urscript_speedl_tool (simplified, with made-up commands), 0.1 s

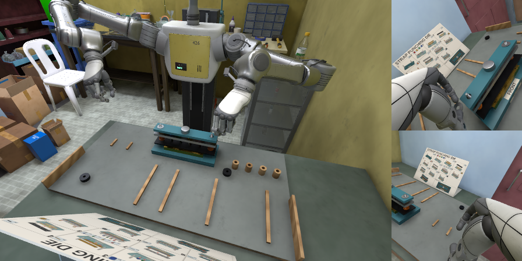R -329 365 644, 33 94 -9, -10 -6 -99, 16, tips 16 28 122, 17 74 124, 7 47 80, -11 44 71. L 94 390 474, -3 100 -4, 62 5 78, 7, tips 17 -33 123, 18 -66 124, 7 -48 68, -11 -46 61. Base. Camera 517, 1 63 78, 100 -2 0

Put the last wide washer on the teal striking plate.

right: speedl(in_tool([0.000, 0.000, 0.000, 0.00, 0.00, 0.00]), a=5)
right: rq_move(214)
right: set_thumb([0.000, 0.000, 0.000])
right: set_index([0.000, 0.000, 0.000])
right: set_middle([0.000, 0.000, 0.000])
right: set_ring([0.000, 0.000, 0.000])
left: speedl(in_tool([0.074, -0.049, -0.006, 0.06, 0.02, 0.13]), a=5)
left: rq_move(255)
left: set_thumb([0.000, 0.000, 0.000])
left: set_index([0.000, 0.000, 0.000])
left: set_middle([0.000, 0.000, 0.000])
left: set_ring([0.000, 0.000, 0.000])
set_base([0.000, 0.000, 0.00])
